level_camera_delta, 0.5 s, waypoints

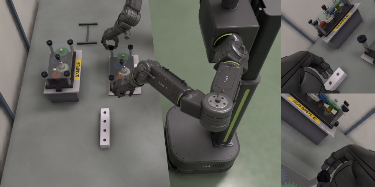R -139 1069 1078, 0 100 0, -100 0 7, 23, tips 12 20 104, 21 54 105, 5 56 105, -8 36 47, -18 35 43. L -63 1020 760, 0 100 0, 99 0 -12, 32, tips 13 -17 105, 20 -61 105, 5 -61 105, -9 -34 55, -18 -33 50. Base. Camera 1173, 0 80 60, 100 0 0

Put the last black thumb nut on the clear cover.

R490491541500487500514t500495500i499510500m500507500r500498505l500499504 L500500500499500500500t500500500i500500500m500500500l500500500 B500500500
